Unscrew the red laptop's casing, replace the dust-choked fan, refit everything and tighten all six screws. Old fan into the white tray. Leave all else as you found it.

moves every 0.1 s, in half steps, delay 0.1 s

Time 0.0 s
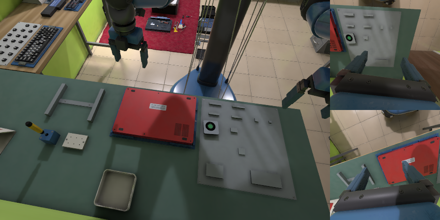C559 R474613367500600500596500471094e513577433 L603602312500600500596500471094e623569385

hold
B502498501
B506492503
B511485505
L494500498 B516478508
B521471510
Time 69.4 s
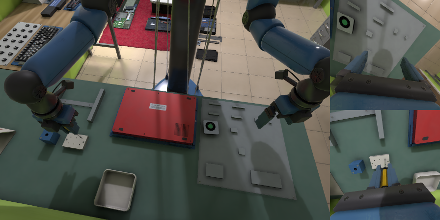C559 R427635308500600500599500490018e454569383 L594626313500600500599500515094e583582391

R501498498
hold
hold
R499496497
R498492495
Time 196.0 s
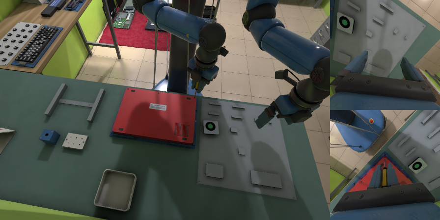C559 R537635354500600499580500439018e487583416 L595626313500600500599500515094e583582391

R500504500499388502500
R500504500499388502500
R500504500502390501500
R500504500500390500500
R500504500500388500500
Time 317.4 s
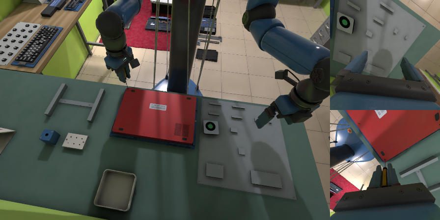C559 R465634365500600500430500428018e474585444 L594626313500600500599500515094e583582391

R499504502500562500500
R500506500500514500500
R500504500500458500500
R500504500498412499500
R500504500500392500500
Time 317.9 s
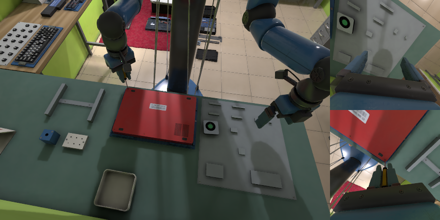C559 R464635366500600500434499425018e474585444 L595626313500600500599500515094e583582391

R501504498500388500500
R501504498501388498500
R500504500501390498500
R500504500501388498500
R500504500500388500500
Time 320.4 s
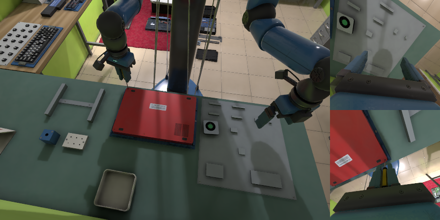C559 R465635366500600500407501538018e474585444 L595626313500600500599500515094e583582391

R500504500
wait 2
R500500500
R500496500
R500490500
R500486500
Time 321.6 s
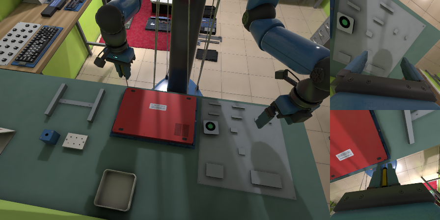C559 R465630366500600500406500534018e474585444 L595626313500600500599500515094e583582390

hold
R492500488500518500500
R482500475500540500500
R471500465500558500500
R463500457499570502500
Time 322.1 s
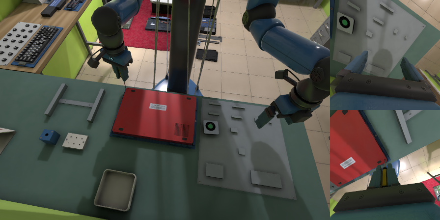C559 R461630361500600500418501558018e474586439 L595626313500600500599500515094e583582391

R462498455499576502500
R463498453500578500500
R463500453500578500500
R462500455500578500500
R462498455500578500500
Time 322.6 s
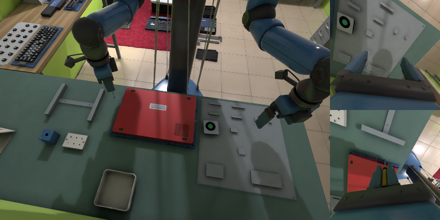C559 R452631349500600500472500596018e471586427 L594626313500600500599500515094e583582391

R463498453499576502500
R463498453499576502500
R462498455500578500500
R462500455500578500500
R462500455499578502500
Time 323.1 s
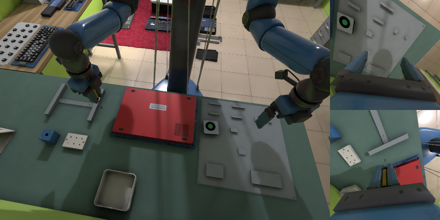C559 R440631335500600500551500586018e465583410 L594626313500600500599500515094e583582391

R463498453499578502500
R463498453500578500500
R462498455500578500500
R462498455497576501500
R462498455497576501500
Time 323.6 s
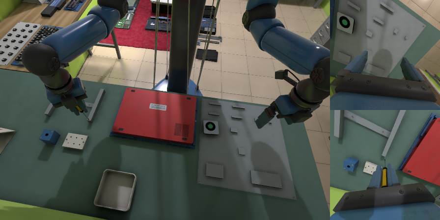C559 R430631322500600500596500529018e459577397 L594626313500600500599500515094e583582391

R462500455500578500500
R463500453500578500500
R463502453500578500500
R464506455499578502500
R465510458497576501500
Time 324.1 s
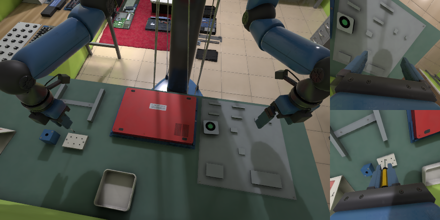C559 R420632309500600501590501456018e451568382 L594626313500600500599500515094e583582391

R469510464497564501500
R477508471500550500500
R489504485500528500500
hold
hold
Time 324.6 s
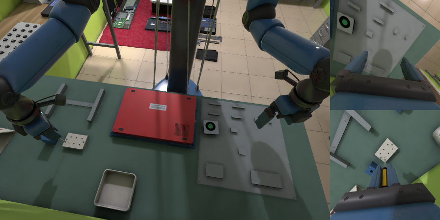C559 R415634303500600500567500426018e447560375 L594626313500600500599500515094e583582391

hold
hold
hold
R501504503
R503510503
R503510503
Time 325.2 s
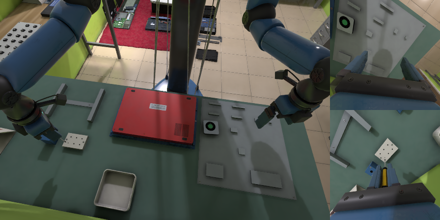C559 R415634303500600500567500426018e447561375 L594626313500600500599500515094e583582391

R501508503
R499506502
R500504500
hold
R500502500
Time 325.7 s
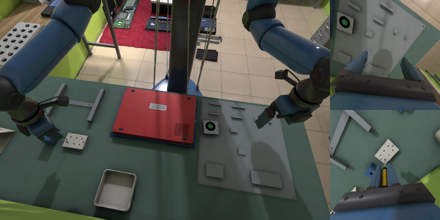C559 R415637304500600500567500426018e447560375 L594626313500600500599500515094e583582391

R500502500
R500502500
R500502500
hold
hold
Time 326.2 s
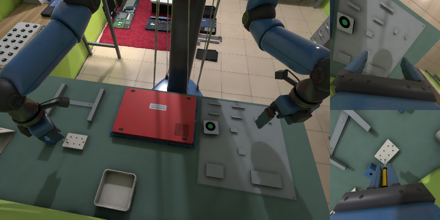C559 R415637304500600500567500426018e447560375 L594626313500600500599500515094e583582391

hold
R500500500
R500504500
R500504500
R500502500
R497500501
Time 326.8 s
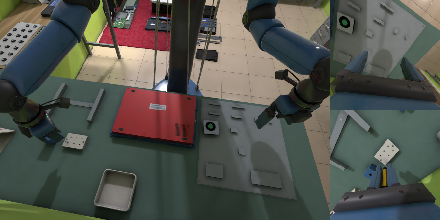C559 R415638304500600500567500426018e447560374 L594626313500600500599500515094e583582391

R495500502
R492500503
R492498503
R492492503
R495486502
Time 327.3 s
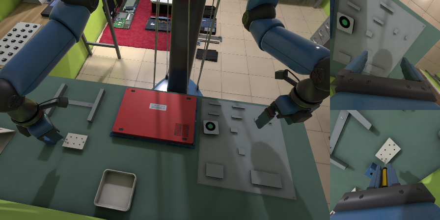C559 R413638304500600500567500426018e446560375 L594626313500600500599500515094e583582391

R495480502
R495476502
R497484503
hold
hold
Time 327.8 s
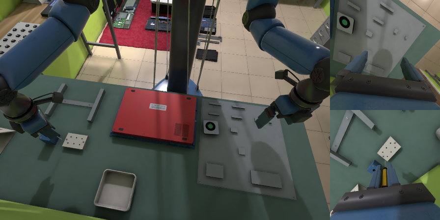C559 R412634305500600500567500426018e446561376 L594626313500600500599500515094e583582391

hold
R486480503500520500500
R471464508500540500500
R454466514500552500500
R443478518500556500500
R448494516500548500500
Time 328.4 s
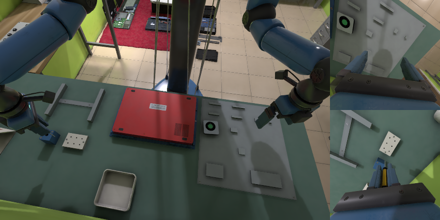C559 R405628307500600500541500409018e442559377 L595626313500600500599500515094e583582391

R463510511500532500500
R483526506500516500500
R496534500
R500542500
R500546500
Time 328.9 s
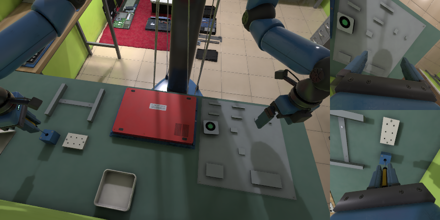C559 R398632309500600500522500402018e438557375 L594626313500600500599500515094e583582391

R500536500
R500524500
hold
R500502500
hold
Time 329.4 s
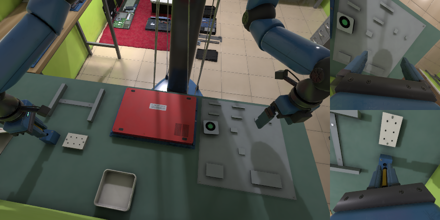C559 R398641309500600500522500402018e436552372 L594626313500600500599500515094e583582391

hold
R500500500500500500522
hold
hold
hold
hold
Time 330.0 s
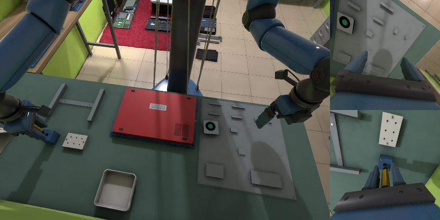C559 R398641309500600500522500402039e436552372 L594626313500600500599500515094e583582391

hold
R499494502
R500470500
R500442500
R499418502
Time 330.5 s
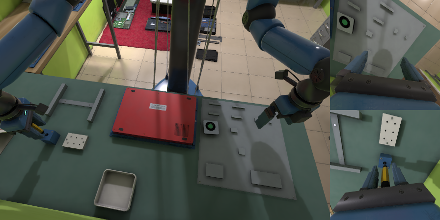C559 R398634308500600500522500402040e438556375 L594626313500600500599500515094e583582391

R501408503
R501418503
R502440501
R500470500
R500490500
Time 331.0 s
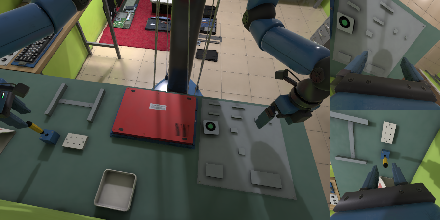C559 R398616309500600500522500402040e439559377 L595626313500600500599500515094e583582391

hold
hold
B499500500
B492502500
B480506500
B466509501
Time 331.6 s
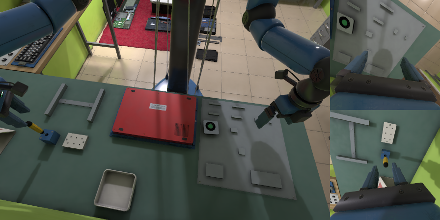C559 R398617310500600501522500402040e441559381 L595626314500600500599500515094e585582394

B455511501
B447513501
R503492510 B444515500
B445514500
B450513500
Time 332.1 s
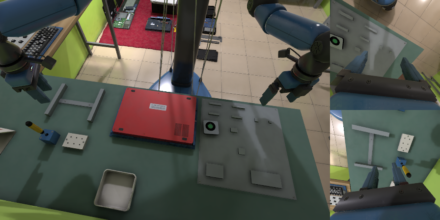C559 R410616337500600500522500402040e452559408 L607625341500600500599500515094e596582421

B459510501
B471508501
B484504500
hold
hold
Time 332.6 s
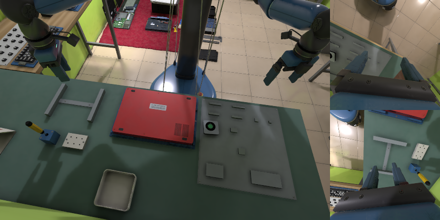C559 R418615353500600499522500402040e458559421 L614625358500600499599500515094e602582434

hold
hold
hold
hold
R501502503 L501502503
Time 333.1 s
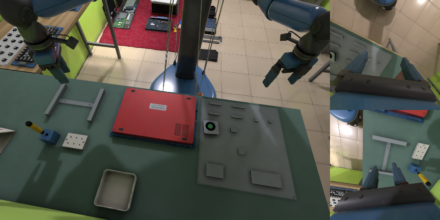C559 R417617352500600500522500402040e458559420 L613626356500600500599500515094e602582434

R500518500e500518500 L500518500e500518500
R499536497e500536500 L499536497e500536500
R499548497e500544500 L499546497e500544500
R499550497e500542500 L501548498e500542500
R501546503e500542500 L499548502e499542502
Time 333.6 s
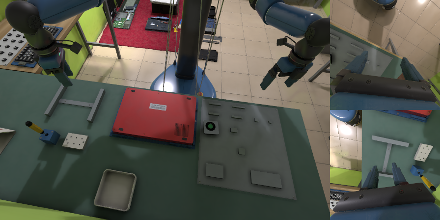C559 R417625352500600500522500402040e458567420 L613634356500600500599500515094e602591434

R501538503e500542500 L501538503e499540502
R501524503e500538500 L502522501e501538498
R500508500 L500508500
hold
hold
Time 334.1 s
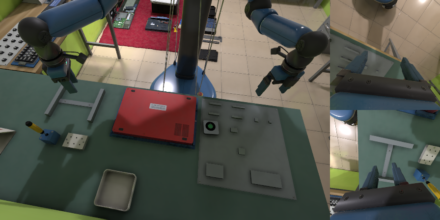C559 R417632352500600500522500402040e458574420 L614641357500600500599500515094e602598434

hold
hold
R526508489493500501474 L474496494500504500469
R553516476483498504500 L446490485500508500500
R577522468474496505500 L423486478500510500500
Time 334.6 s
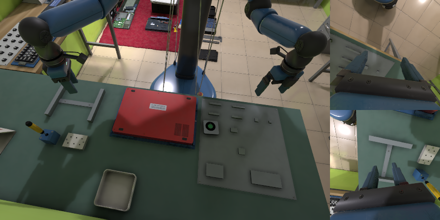C559 R421633350499600496522496403040e462578423 L610641356500600500599500513093e601598433

R591522466468498504500 L409484474500512500500
R597520468464498503500 L403482474500512500500
R596516470462498502500 L401482473499512502500
R594514475461498501500 L401484473499514502500
R592510481461496500500 L401484473500514500500
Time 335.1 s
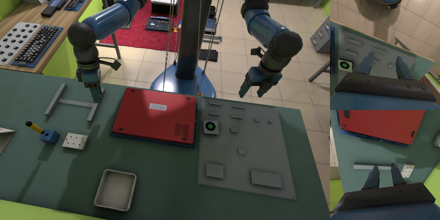C559 R446638341496594465525467409020e478592438 L584636348500600500600500502063e593594425

R591508487462496498500 L401482473500512500500
R593508494462496498500 L401482473499512502500
R592504507461496495500 L403484474499512502500
R589500519462496493500 L409484474500512500500
R582494533462498491500 L428486480500510500500
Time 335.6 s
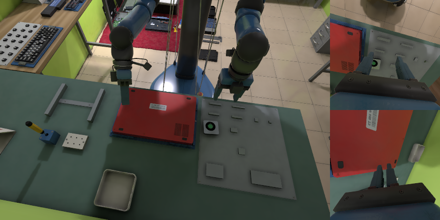C559 R472640340500575434526437427014e488600460 L557632341500600500599500490063e581587414

R574488542462500491500 L451490487499508502500
R566484550462502491500 L476494495
R561484557463502490500
R556490564462500487500
R556500565462498487500
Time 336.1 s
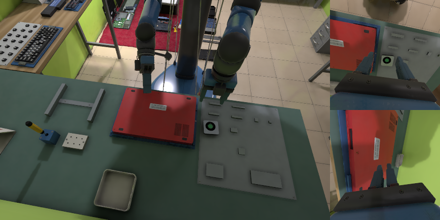C559 R491636354505548412519413454014e492601487 L548630338500600500599500485063e578585411

R555518563464498488500
R554534558465500486500
R543544548467506487500
R532548532468512487500
R518540509471520491500
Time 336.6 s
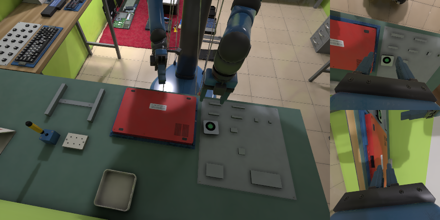C559 R504644369507516402507401484014e487599497 L548630338500600500599500485063e578585411

R510526491477526493500
R502516484485528494500
R501510487491522496500
R500504494496512499500
hold
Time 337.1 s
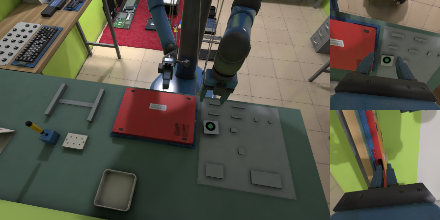C559 R506650367486500401500400500014e488601483 L548631338500600500599500485063e578585411

hold
hold
hold
R499500497
L499500497
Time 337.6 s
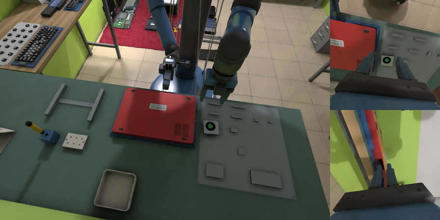C559 R506650367485500401500400500014e488601484 L548630338500600500599500485063e578585411

hold
hold
hold
R499498491
R499496482
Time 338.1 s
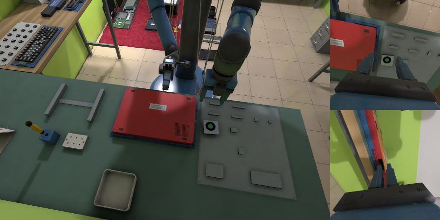C559 R505650366485500401500400500014e489601483 L548630338500600500599500485063e578585411

R497498480
R497500481500502500500
R498500484
R498500488
R500500489
